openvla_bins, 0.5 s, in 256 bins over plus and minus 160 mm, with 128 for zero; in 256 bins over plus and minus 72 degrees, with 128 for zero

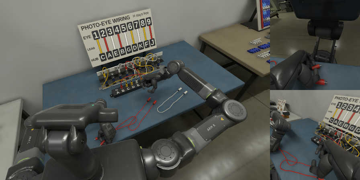R 65 7 829, -27 86 44, -73 -48 49, 10, tips 18 29 106, 18 65 107, 6 43 74, -10 41 66, -21 39 60. L -180 301 804, -35 81 48, -77 -54 34, 2, tips 19 -33 106, 19 -57 107, 6 -44 73, -10 -40 65, -21 -39 59. Base. Camera 785, -6 -67 -74

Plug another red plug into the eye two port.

128 128 128 128 128 128 26 128 128 128 128 128 128 128 128 128 128 128 128 128 128 128 128 128 128 128 128 128 0 128 124 125 129 132 125 128 128 124 128 128 125 129 127 126 128 128 128
